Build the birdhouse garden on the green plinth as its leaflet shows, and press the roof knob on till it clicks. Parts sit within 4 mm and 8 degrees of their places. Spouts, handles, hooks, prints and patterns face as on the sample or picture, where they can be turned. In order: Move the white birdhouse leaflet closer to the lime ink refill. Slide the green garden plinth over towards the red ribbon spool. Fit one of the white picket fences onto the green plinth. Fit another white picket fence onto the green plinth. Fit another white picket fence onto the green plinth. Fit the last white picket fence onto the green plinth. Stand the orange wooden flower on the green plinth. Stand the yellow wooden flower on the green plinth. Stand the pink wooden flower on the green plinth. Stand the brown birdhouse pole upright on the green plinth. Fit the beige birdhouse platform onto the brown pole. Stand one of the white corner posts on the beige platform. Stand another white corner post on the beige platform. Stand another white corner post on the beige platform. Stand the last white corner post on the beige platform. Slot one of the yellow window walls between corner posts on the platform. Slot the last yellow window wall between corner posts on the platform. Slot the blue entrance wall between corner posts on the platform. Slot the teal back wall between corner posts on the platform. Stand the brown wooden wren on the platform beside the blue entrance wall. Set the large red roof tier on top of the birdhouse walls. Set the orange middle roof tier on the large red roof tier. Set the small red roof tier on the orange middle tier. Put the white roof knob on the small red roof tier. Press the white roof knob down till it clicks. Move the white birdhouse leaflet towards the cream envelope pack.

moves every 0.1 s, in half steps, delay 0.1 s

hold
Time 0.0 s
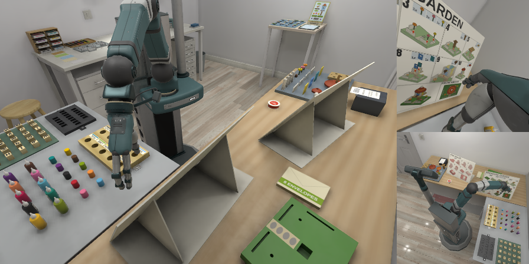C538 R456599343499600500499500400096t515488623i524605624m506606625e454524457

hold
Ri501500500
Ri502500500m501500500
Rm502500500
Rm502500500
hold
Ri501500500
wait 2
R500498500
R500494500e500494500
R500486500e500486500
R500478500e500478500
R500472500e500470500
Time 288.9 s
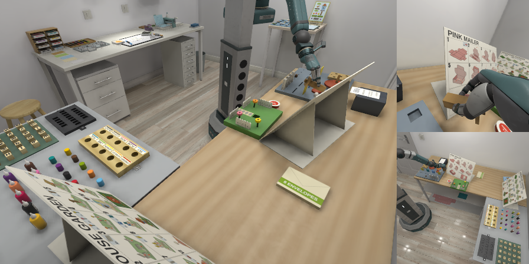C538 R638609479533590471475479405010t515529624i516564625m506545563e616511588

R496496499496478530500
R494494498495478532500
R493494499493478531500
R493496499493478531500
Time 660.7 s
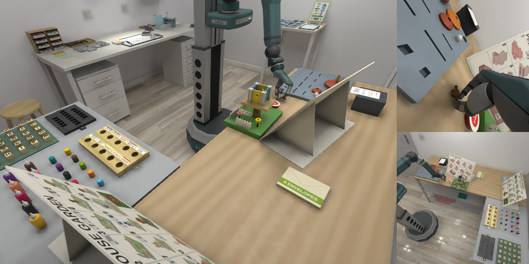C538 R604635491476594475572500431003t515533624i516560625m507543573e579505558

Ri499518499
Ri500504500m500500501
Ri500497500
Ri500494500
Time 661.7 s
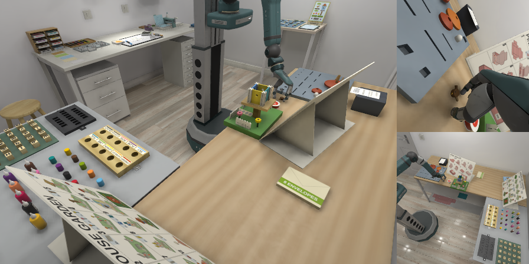C538 R604635491476594475572500431021t515522624i515573625m506544574e579505558

Rt500498500m500500501
Ri499502501
hold
hold
R502500500505510493500
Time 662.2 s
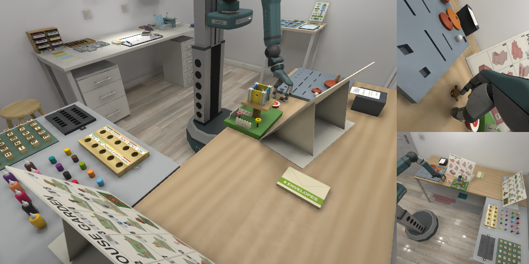C538 R604635491476594475572500431022t515521624i515573626m506544574e579505558

R504500501509520484500
R507500503512526481500
R507500503512528481500
R506500501512528479500
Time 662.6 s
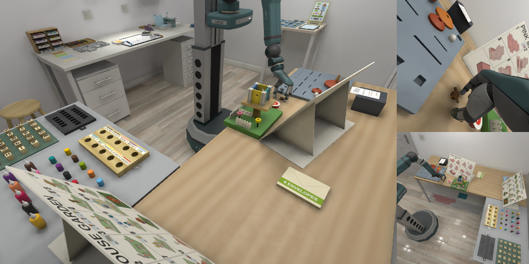C538 R605635492483597484561498421023t514521624i515573626m506544574e578505558

R507500503512528479500
R507502503514528481500t502501501
R507502503512528481500
R505502503511526483500
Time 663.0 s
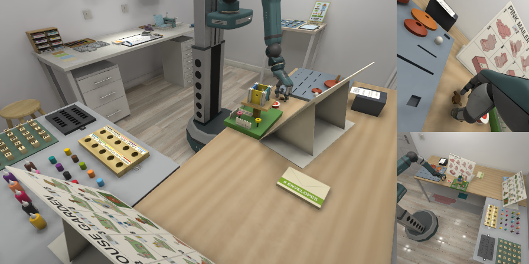C538 R607635493495600496543498410022t514521624i515573626m506544574e578505558

R502502502509522486500
R502502500504514491500
hold
R500502502500500500500t501499500
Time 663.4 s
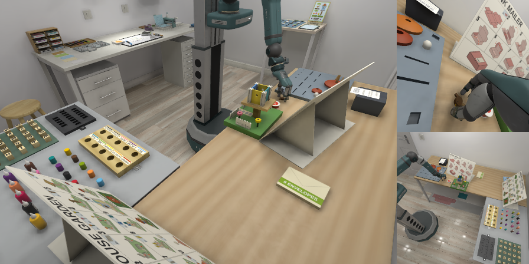C538 R608635493504600501531500405022t515522625i515573626m506544574e578505558

hold
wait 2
Rt500506500i500494500
hold
Ri500493500
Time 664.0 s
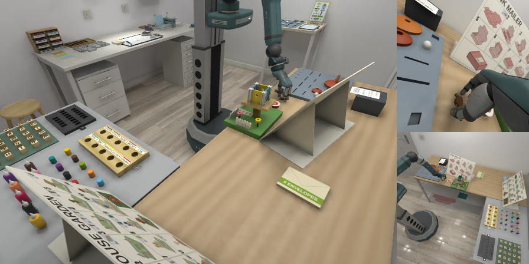C538 R608635493504600501531500405019t516523625i515571626m506544574e578505558

Rt499506500i500493500
Rt499506500i500493500
Ri501492499
Rt500506499i501492499
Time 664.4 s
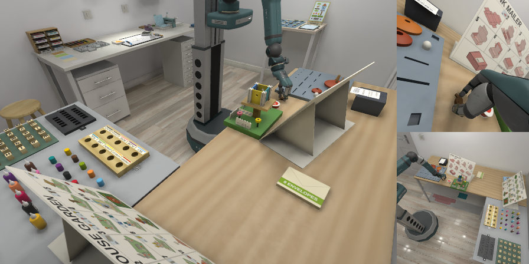C538 R608635493504600501531500405009t515530625i515565626m506544574e578505558

Rt500503499i500496499
Rt501505498i501494498m500500498
Rm500500497
hold
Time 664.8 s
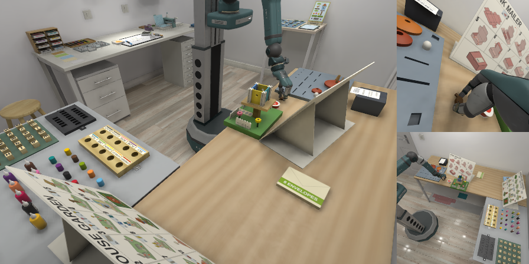C538 R608635493504600501531500405007t515531624i515563626m506544574e578505558

Rt500505499m500500497
hold
Rm500500497
hold
hold
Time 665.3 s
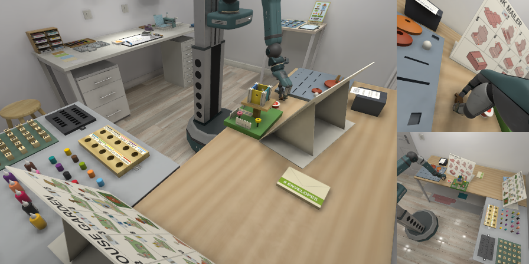C538 R608635493504600501531500405007t515531624i515562625m506544569e578505558

R500502500499494504500
R502502500496486509500
R502502502495478513500
R504502501494474518500
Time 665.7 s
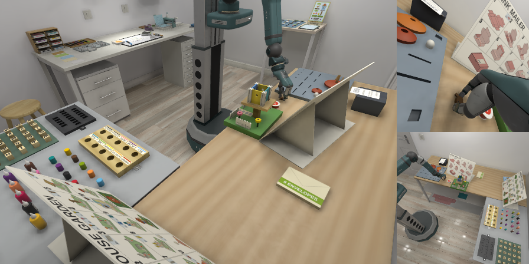C538 R608635493498600499539500408007t516531624i515562625m506544569e579505558

R504502501492470518500
R505502503488470519500
R503504503488470519500
R503504503486470519500
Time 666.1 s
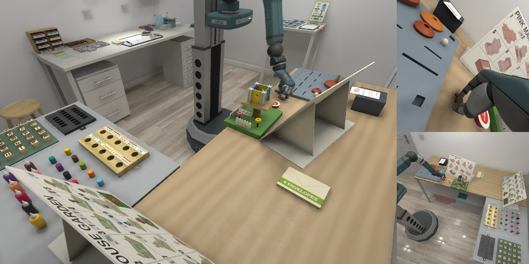C538 R608635494486598490558500418007t516531624i516562625m506544569e580505559

R503504503485470517500
R503504505483470518500
R503504505483472518500
R503504503481472516500
